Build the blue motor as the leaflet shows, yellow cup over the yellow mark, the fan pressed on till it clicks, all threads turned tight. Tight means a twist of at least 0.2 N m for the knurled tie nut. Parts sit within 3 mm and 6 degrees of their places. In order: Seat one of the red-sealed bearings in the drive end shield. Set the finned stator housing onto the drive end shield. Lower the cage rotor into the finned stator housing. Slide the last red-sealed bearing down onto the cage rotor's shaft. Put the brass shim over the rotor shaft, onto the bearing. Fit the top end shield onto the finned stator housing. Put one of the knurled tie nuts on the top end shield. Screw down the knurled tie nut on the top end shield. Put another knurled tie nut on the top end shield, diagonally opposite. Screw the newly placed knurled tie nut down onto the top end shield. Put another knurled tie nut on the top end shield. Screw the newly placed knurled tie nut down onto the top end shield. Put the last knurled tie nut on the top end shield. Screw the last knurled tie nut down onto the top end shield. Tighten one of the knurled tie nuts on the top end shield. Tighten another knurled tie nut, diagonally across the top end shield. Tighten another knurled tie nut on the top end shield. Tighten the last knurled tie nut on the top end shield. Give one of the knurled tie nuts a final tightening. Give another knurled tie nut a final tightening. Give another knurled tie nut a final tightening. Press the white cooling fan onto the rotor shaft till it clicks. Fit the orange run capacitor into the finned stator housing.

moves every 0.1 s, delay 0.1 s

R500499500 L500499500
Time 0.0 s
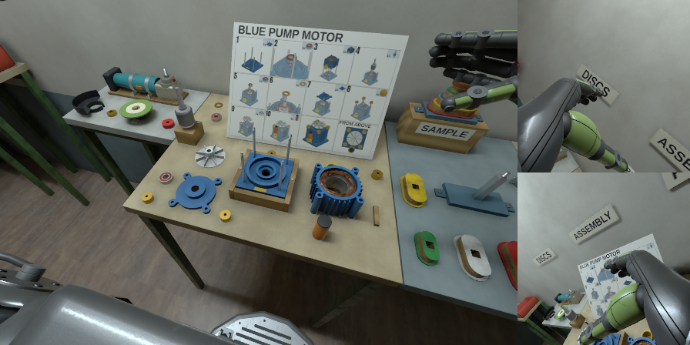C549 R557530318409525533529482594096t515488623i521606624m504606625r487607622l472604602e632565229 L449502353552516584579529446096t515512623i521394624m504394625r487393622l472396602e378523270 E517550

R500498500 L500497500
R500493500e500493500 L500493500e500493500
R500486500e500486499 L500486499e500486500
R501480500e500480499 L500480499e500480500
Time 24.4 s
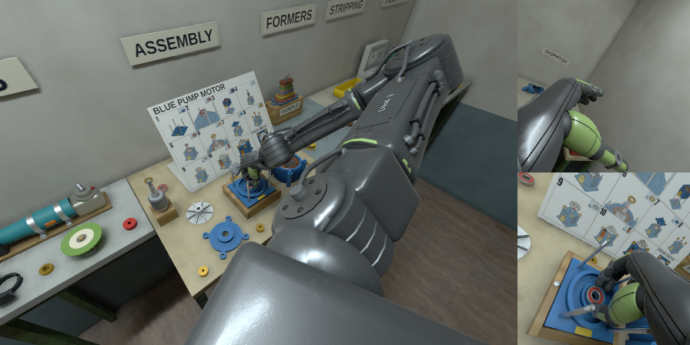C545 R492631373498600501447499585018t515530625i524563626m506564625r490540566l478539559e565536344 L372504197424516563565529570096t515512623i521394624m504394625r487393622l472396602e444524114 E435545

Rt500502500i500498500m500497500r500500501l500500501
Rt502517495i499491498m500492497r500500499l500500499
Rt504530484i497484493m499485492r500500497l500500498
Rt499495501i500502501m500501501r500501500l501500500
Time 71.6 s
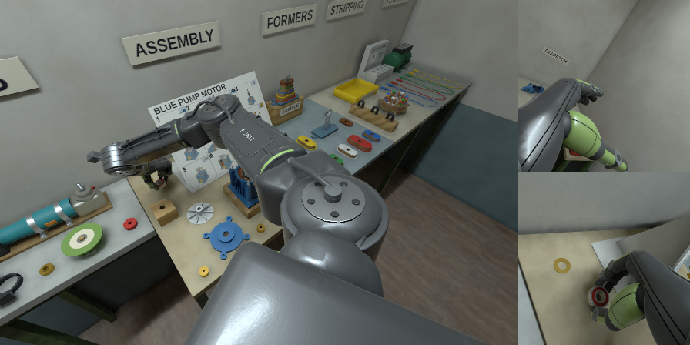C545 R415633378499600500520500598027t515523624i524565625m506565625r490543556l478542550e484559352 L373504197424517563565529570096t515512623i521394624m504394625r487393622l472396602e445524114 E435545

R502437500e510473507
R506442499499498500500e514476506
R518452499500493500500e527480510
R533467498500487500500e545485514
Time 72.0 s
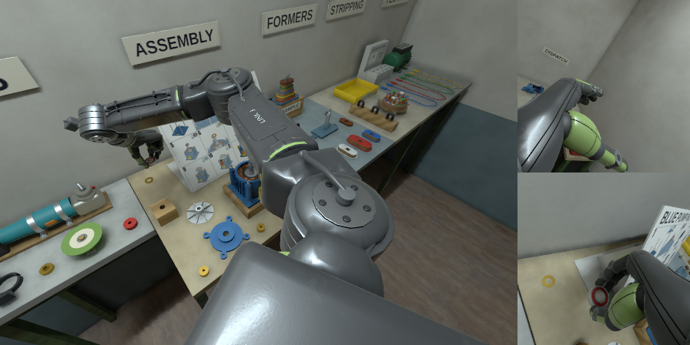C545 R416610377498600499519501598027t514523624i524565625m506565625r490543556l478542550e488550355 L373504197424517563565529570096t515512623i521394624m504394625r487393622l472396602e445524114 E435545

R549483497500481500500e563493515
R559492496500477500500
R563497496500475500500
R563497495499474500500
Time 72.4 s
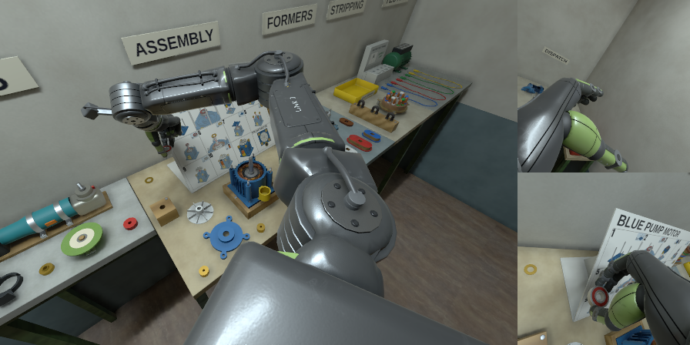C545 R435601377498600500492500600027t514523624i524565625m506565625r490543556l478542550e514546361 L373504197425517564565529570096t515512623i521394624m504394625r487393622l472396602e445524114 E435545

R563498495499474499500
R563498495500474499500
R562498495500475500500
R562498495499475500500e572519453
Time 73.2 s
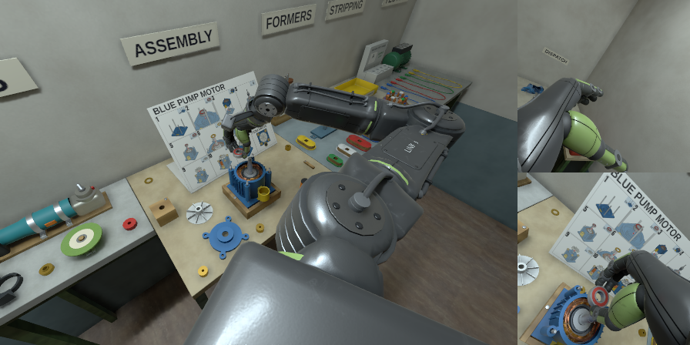C545 R489601374497600501425498566027t514523624i524565625m506565625r490543556l478542550e580562331 L372504197424516563565529570096t515512623i521394624m504394625r487393622l472396602e444524114 E435545

R509503499500495499500
hold
hold
hold
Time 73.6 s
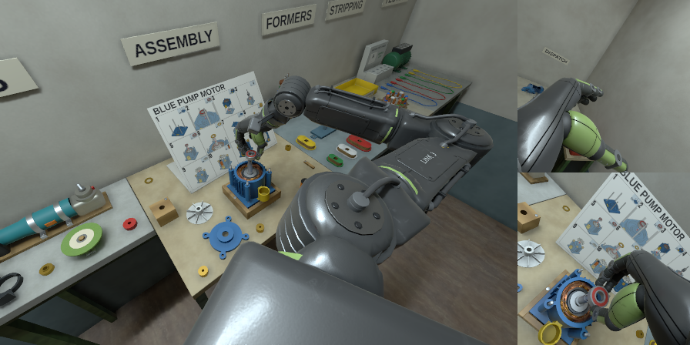C545 R493602373498600501421498561027t514523624i524565625m506565625r490543556l478542550e582562329 L372504197424516563565529570096t515512623i521394624m504394625r487393622l472396602e444524114 E435545

hold
hold
R499499500
R498499500
hold
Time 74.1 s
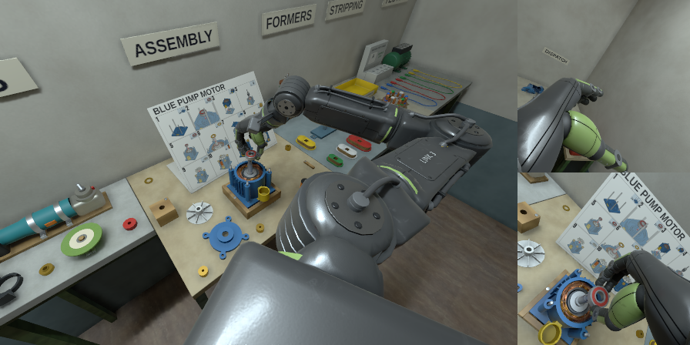C545 R492602374498600501421498561027t514523624i524565625m506565625r490543556l478542550e582562329 L372504197424516563565529570096t515512623i521394624m504394625r487393622l472396602e444524114 E435545

hold
hold
R498501500
R497503500500500501500
R498506499
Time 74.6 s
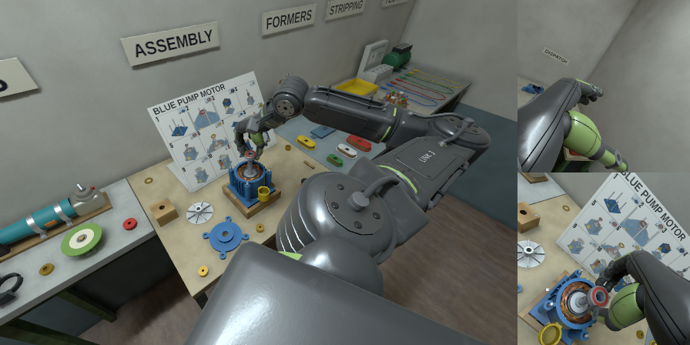C545 R492603374497600500421498561027t514523624i524565625m506565625r490543556l478542550e582562329 L372504197424516563565529570096t515512623i521394624m504394625r487393622l472396602e444524114 E435545

R498509499499500501500
R499512500
R499513500
R500511500
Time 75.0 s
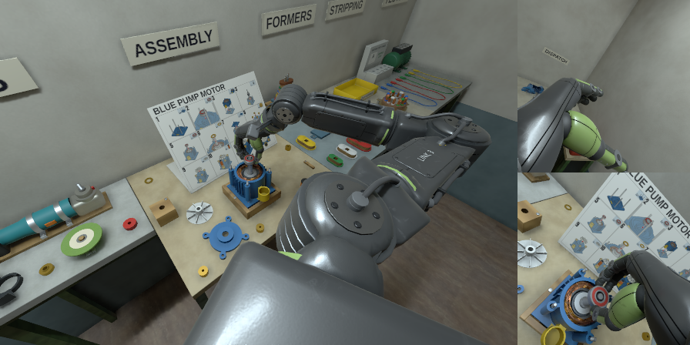C545 R491608374497600500421498561027t514523624i524565625m506565625r490543556l478542550e582562329 L372504197424516563565529570096t515512623i521394624m504394625r487393622l472396602e444524114 E435545

R500510500e500504499
R499508500
R499505500
hold
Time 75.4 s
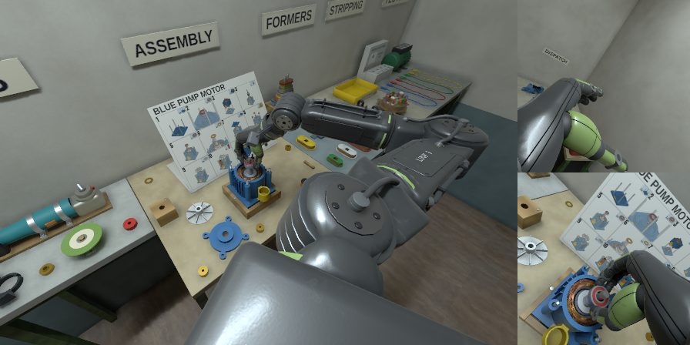C545 R491611374496600500421497561027t514523624i524565625m506565625r490543556l478542550e582563329 L372504197424516563565529570096t515512623i521394624m504394625r487393622l472396602e444524114 E435545

hold
R500503500
hold
Rt502517496i499491497m500493497
Rt501506499i500497499m500497499
Rt500499500i500501500m500501500
Rt500497500i500503500m500503500
Rt500496500i500504500m500504500
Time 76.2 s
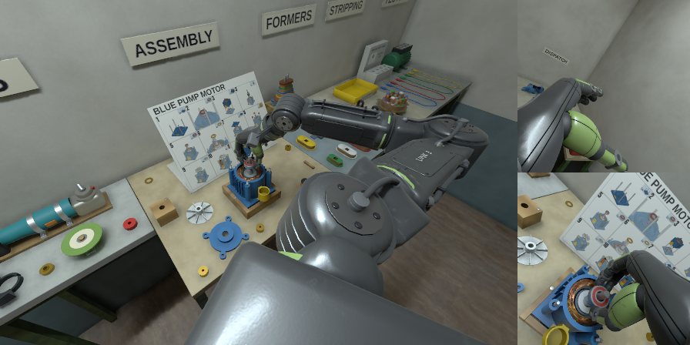C545 R491611374496600500421497561030t514521624i524566625m506566625r490543556l478542550e582563329 L372504197424516563565529570096t515512623i521394624m504394625r487393622l472396602e444524114 E435545

hold
Rt500499500i500504500m500503500r500499501l500499501
Rt500502500m500503500r500499502l501497503
Rt501503500r500498506l500499504
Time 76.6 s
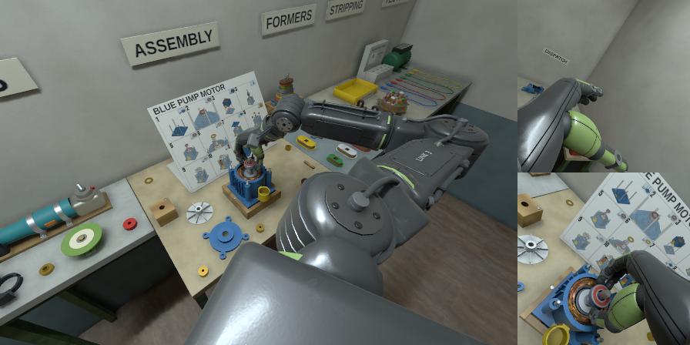C545 R491612374497600500421498561036t514518624i524570625m506570625r490543556l478542551e582562329 L372504197424516563565529570096t515512623i521394624m504394625r487393622l472396602e444524114 E435545

R499497499r500499504l501499506
R500496500501500499500m501500500r500499507l501499505
R501494500l500500503
R500492500r500499503l500500502
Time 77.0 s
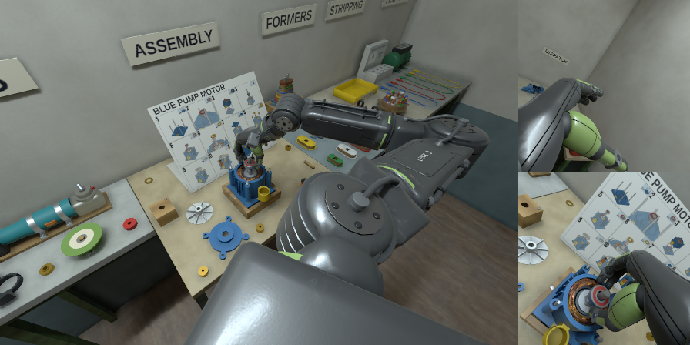C545 R491611374497600500421498561036t515521624i524572625m506572625r490541562l479540557e582562329 L372504197424516563565529570096t515512623i521394624m504394625r487393622l472396602e444524114 E435545

R500493500r500500502l500500502
R500495499
R500497499500500499500r500500501
hold
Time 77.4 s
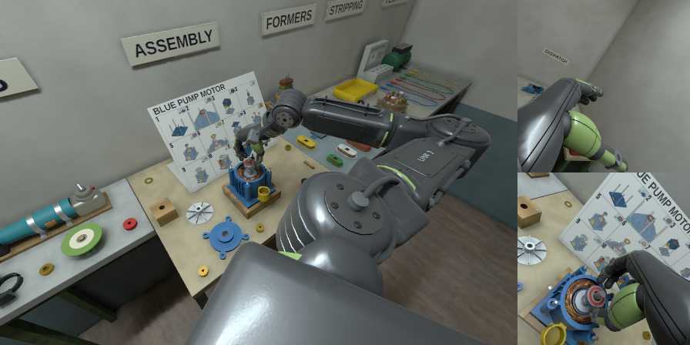C545 R492608374497600500421498561035t515521624i524572625m507572625r490540566l478539559e582562329 L372504197424516563565529570096t515512623i521394624m504394625r487393622l472396602e444524114 E435545

hold
hold
Rt500512500i500489500m500489500
Rt501514498i499494499m499494499r500500499l501500499
Rt500503500i500497500m500497500r500500501l501500500
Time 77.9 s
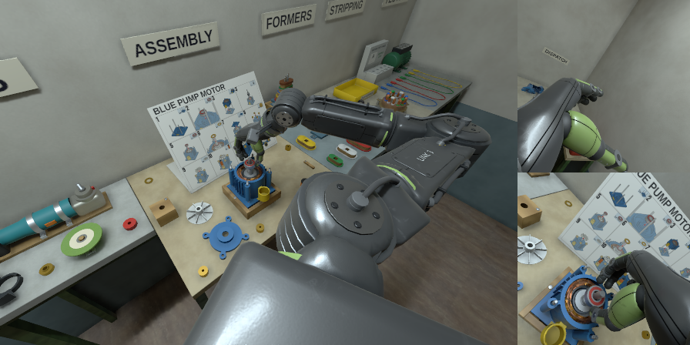C545 R492608374498600501421498561025t515526624i524567626m507567625r490540566l478539560e582562329 L372504197424516563565529570096t515512623i521394624m504394625r487393622l472396602e444524114 E435545

Rt500503500i500496500m500501500r500500501
Rt499496501i500497501
Rt500497500i500495500
Rt501517495i499492497m499491497r500500498l500500499
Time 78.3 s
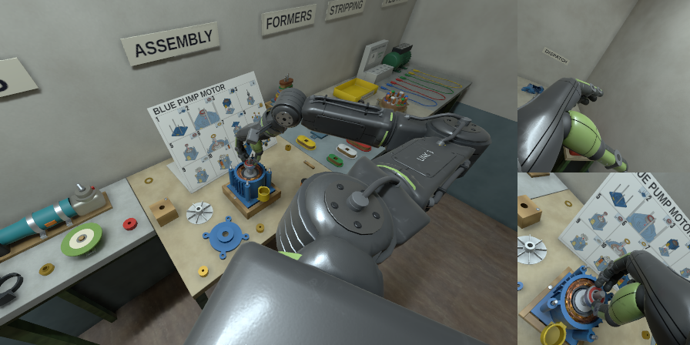C545 R492608374498600501421498561020t515530624i524563626m507566625r490540567l479539560e582562329 L372504197424516563565529570096t515512623i521394624m504394625r487393622l472396602e444524114 E435545

Rt505539482i497481492m499480491r500500497l500500497
Rt508552466i495473486m498473485
Rt508543470i495471486m499481490r500500497l501500497
Rt506537476m500495499r500500497l501501498
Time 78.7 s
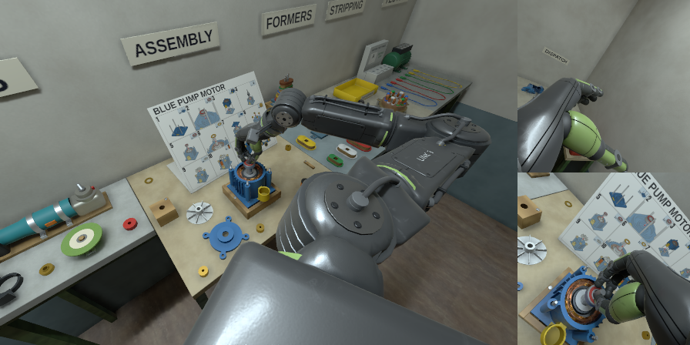C545 R492608374498600501421498561001t516541621i525565626m506549618r490540564l479539557e582562329 L372504197424516563565529570096t515512623i521394624m504394625r487393622l472396602e444524114 E435545

Rt503528485i494474490m500501503r500500497l501501498 L499500500
Rt502521490i495477491m500504504r500500497l500500498
Rt500513494i495481493m500507505r500500497l500500498
Rt499506498i496485495m501510506l500500498
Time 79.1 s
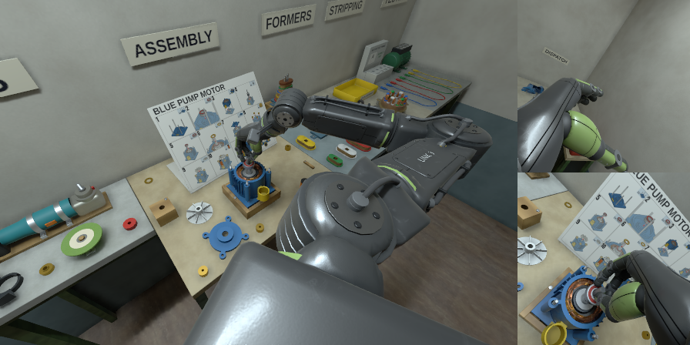C545 R492608374497600501421497561000t517543621i526565626m505544616r490540561l479540555e582562329 L372504197424516563565529570096t515512623i521394624m504394625r487393622l472396602e444524114 E435545

Rt500501499i497490497m501513507r500501497l500500498
Rt499498501i498491498m501515508l500501498
R499503501t499497501i498493498
R500506501t499497501i499494499m500507503r499502500l500501500
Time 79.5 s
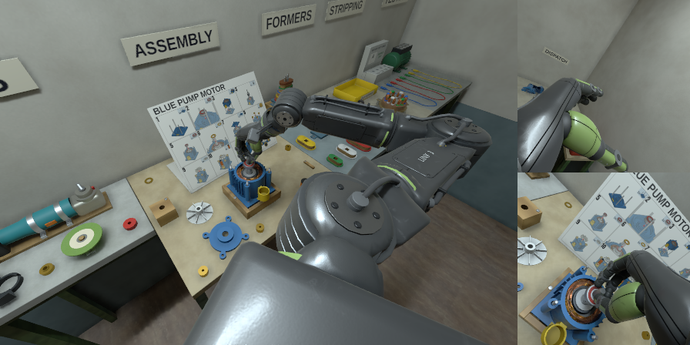C545 R492608374497600501421497561003t516540622i525564626m506553622r491541557l479540552e582562329 L372504197424516563565529570096t515512623i521394624m504394625r487393622l472396602e444524114 E435545

R500508500t500499500i499497499m500503501r499501502l500500502
R501510500t500497501i500499500m500503502r500499505l501498508
R501512500t500497501r500498508
R501515501l500499505
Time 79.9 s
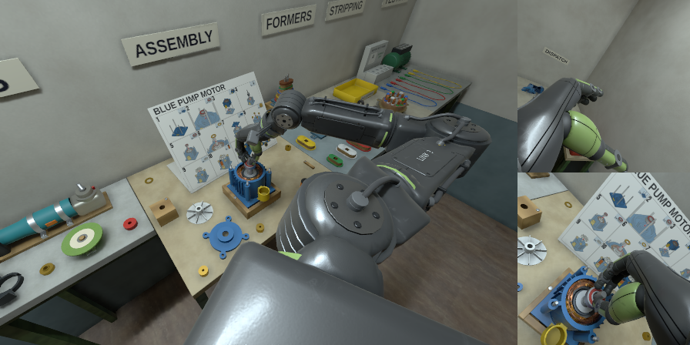C545 R491609374497600501421497561010t515534624i524561625m506558624r490541559l479540554e582562330 L372504197424516563565529570096t515512623i521394624m504394625r487393622l472396602e444524115 E435545

R501518501m501505503r500500504l500500502
R502520501t500497501
R502520500m501506503e500504499
R502519500m501506503
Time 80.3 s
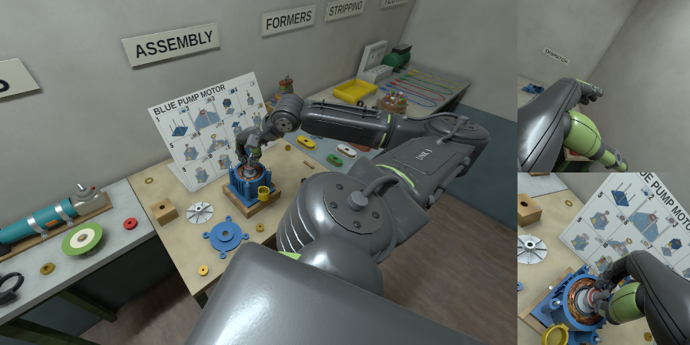C545 R491611375497600502421497561010t515534624i524560625m506558624r490540566l479539560e582562330 L372504197424516563565529570096t515512623i521394624m504394625r487393622l472396602e444524115 E435545

R502518501m501507503
R502518501
R501518500m500507503
R502519500t501501500m500507504
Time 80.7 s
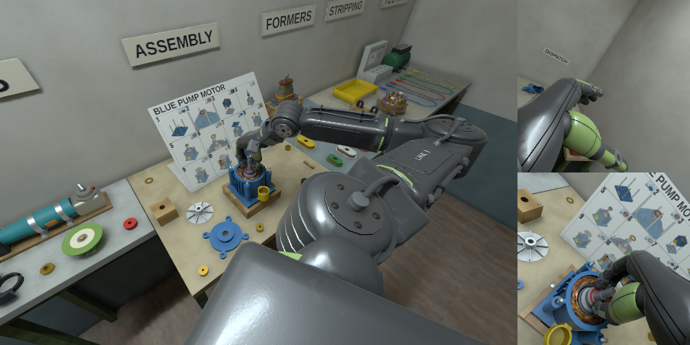C545 R491615375497600502421496561014t514531625i524561625m507559624r490540566l479539560e582563330 L372504197424516563565529570096t515512623i521394624m504394625r487393622l472396602e444524115 E435545

R502521501
Rt502502500i500499500m501508504
Rt502507499i499497500m500502502
R503522501t503515496i499494498m500497499r500500497l500500498
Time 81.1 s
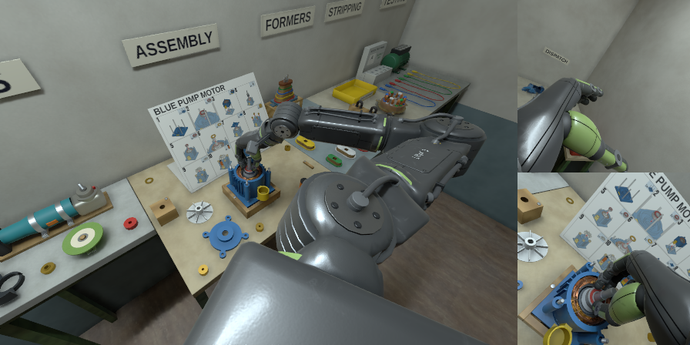C545 R491615376497600503421496561014t514531624i524561625m506559624r490540566l479539560e581562332 L372504197424516564565529570096t515512623i521394624m504394625r487393622l472396602e443524116 E435545

Rt504523492i498490496m500493497
Rr500500497l501500497
R502516502499500499500t504519494i499491497m500497499l501500499
R501507502t503509498i499498499m500504501r500500501l501500500
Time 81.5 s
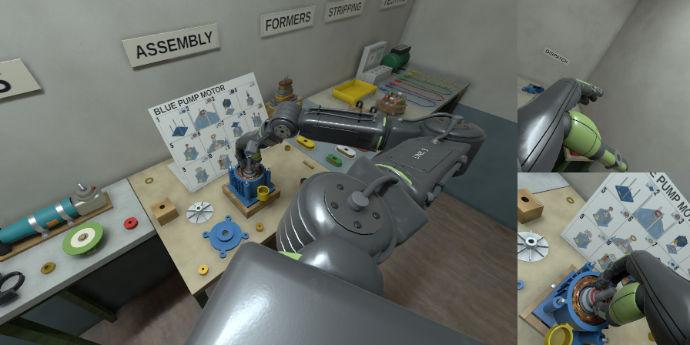C545 R491615375497600502421496561012t513531624i524561625m506556623r490540563l479539558e581562332 L372504198424516564565529570096t515512623i521394624m504394625r487393622l472396602e443523117 E435545

R500497502500500500500t502496500i500506500m500511502r500500502l500500502
R499488501t501492500i500509500m500513502e504503495
R498484500t501490500i500508500m500511501r500500502
R499490498501500501500m500505500l500500501
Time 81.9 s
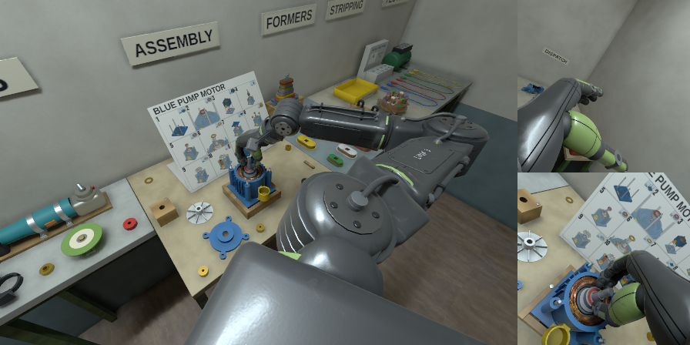C545 R491612374497600502421497561025t515527624i524568625m506567625r490540565l479539559e582562329 L372504197424517563565530570096t515512623i521394624m504394625r487393622l472396602e444524113 E435545

Rt500497500i500501500
hold
Rt500501500
hold
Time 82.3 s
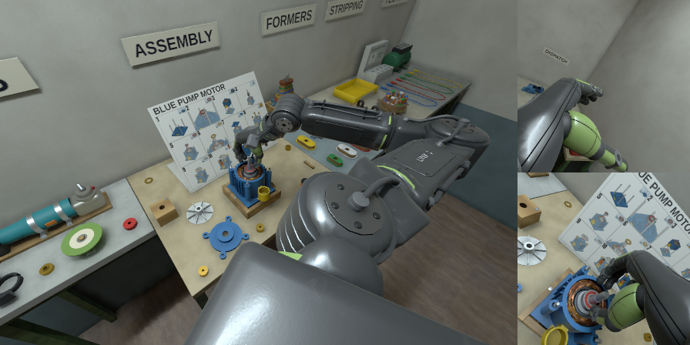C545 R491610374496600502421496562033t515522624i524570625m506570625r490540566l479539559e582562329 L372504197424516563565529570096t515512623i521394624m504394625r487393622l472396602e444524114 E435545

R499499501
R499499501
hold
hold
